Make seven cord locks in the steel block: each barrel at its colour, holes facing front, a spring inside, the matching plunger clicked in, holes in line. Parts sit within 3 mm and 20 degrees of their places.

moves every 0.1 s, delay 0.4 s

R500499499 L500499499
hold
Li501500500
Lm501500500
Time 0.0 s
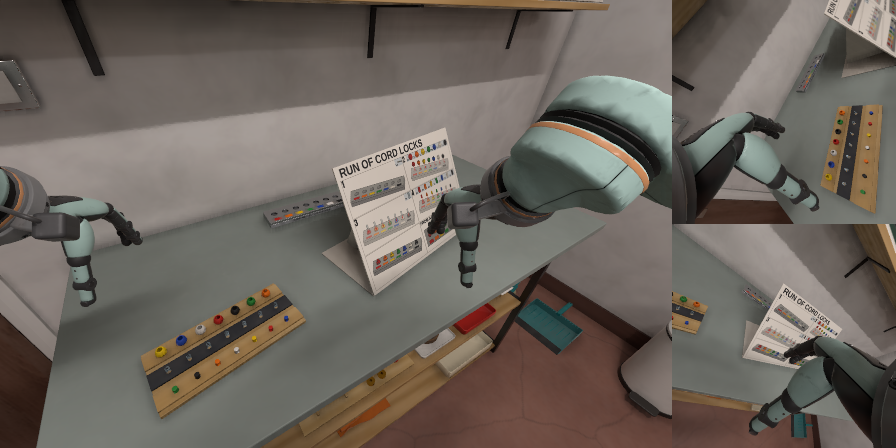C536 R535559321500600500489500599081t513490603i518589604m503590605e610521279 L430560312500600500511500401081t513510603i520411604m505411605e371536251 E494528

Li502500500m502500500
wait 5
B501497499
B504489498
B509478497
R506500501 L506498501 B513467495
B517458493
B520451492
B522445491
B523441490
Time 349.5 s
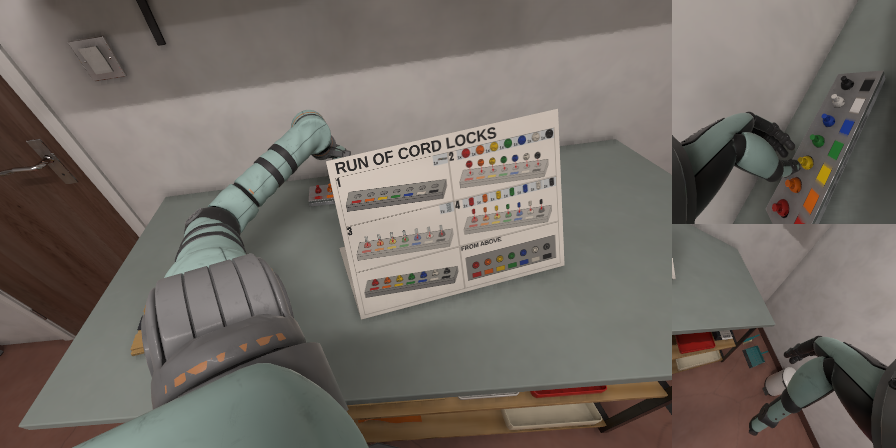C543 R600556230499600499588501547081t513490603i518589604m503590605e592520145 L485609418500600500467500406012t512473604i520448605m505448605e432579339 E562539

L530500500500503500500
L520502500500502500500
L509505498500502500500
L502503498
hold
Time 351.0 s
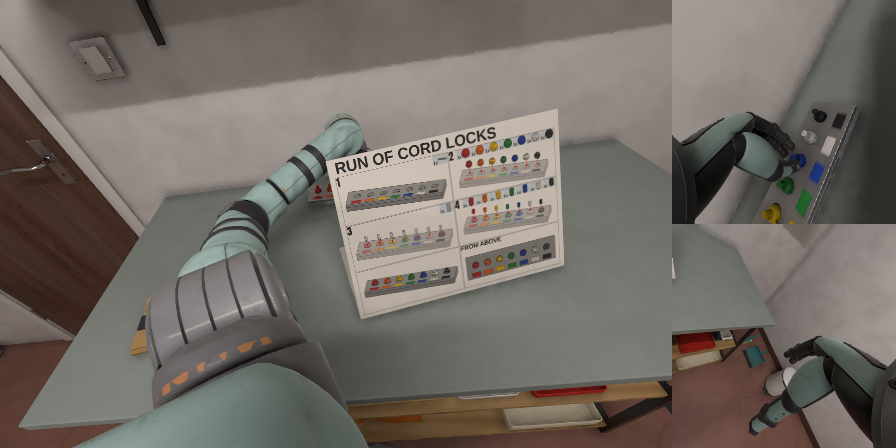C543 R600556230499600499588501547081t513490603i518589604m503590605e591520145 L504614418500600500462500407012t512473604i520448605m505448605e443581344 E562539

Lt500497500i500501500m500502500
Lt500495500i500504500m500504500
hold
Lt500495500i500504500m500504500
Lt500495500i500504500m500504500
Lt501500500i500504500m500502500
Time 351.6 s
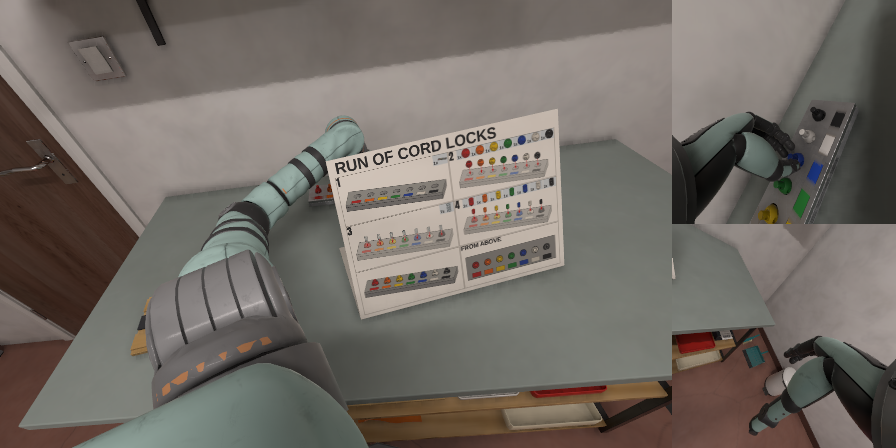C543 R600556230499600499588501547081t513490603i518589604m503590605e591520145 L504615418500600500462500407010t512471604i520448605m505449605e444582344 E562539

Lt501499499i499500500m500499500
Lm500499500
L499498498500501500500t500498499
L499498498500506500500
L499498499500511500500
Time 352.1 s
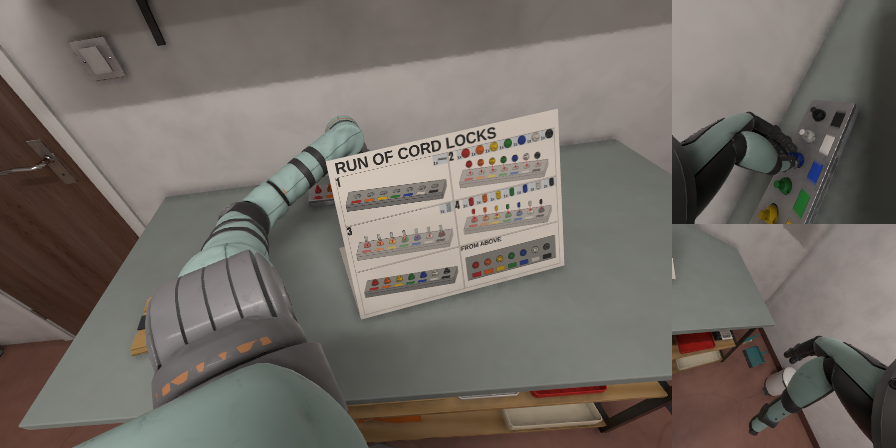C543 R600556230499600499588501547081t513490603i518589604m503590605e591520145 L504615418500600500462500407003t513468605i520453606m505453605e444582344 E562539

L499498499500513500500
L499498499500513499500
L500499499500508499500
hold
hold
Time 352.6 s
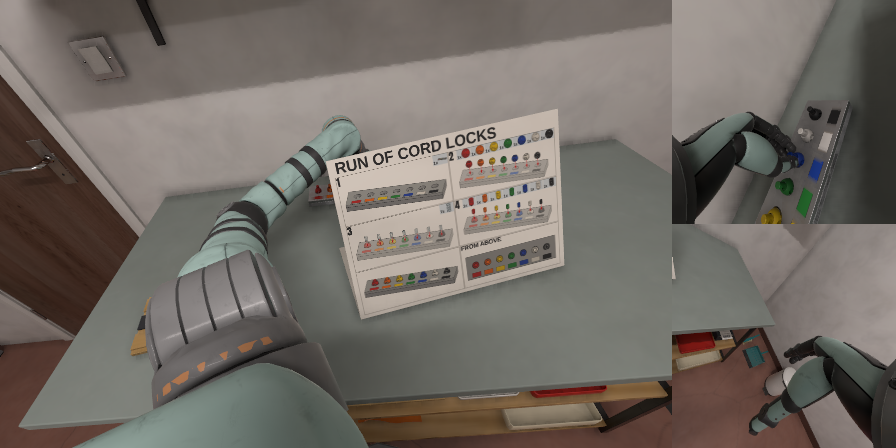C543 R600556230499600499588501547081t513490603i518589604m503590605e591520145 L504615418500600500452500412003t513467604i520452605m505452605e443581344 E562539

hold
Lt500499500
Lt500499500
Lt500501500i500499500m500499500
Lt500502500i500498500m500498500
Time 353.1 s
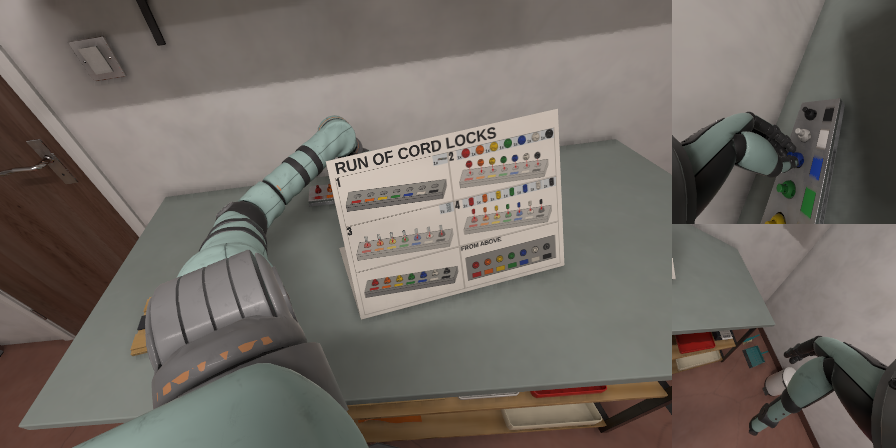C543 R600556230499600499588501547081t513490603i518589604m503590605e591520145 L504615418501600500444500417003t513467604i520452605m505452605e443581344 E562539

Lt500503500i500497500m500497500
Lt500503500i500497500m500497500
Lt500503500i500498500
L499498498t500503500
L499497498
